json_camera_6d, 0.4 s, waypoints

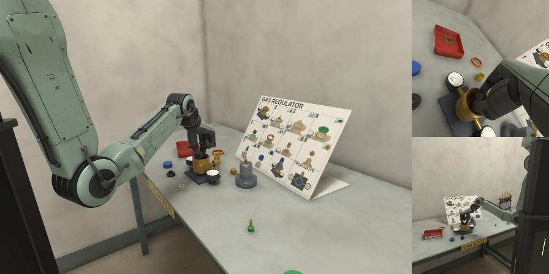R -18 71 915, 9 93 36, 46 -36 81, 0, tips 20 46 147, 22 66 149, 8 52 88, -14 48 79. Base. Camera 1235, -6 -95 -31
{"arm": {"position": [-0.018, 0.071, 0.915], "rotation": [-0.884, -0.091, 0.458, 0.458, -0.356, 0.815], "gripper": 0.000, "thumb": [0.020, 0.046, 0.147], "index": [0.022, 0.066, 0.149], "middle": [0.008, 0.052, 0.088], "ring": [-0.014, 0.048, 0.079]}, "base": [0.000, 0.000, 0.000]}

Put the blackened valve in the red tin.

{"arm": {"position": [-0.018, 0.075, 0.917], "rotation": [-0.885, -0.098, 0.456, 0.460, -0.346, 0.818], "gripper": 0.000, "thumb": [0.019, 0.043, 0.149], "index": [0.021, 0.070, 0.150], "middle": [0.008, 0.053, 0.089], "ring": [-0.013, 0.048, 0.079]}, "base": [0.000, 0.000, 0.000]}
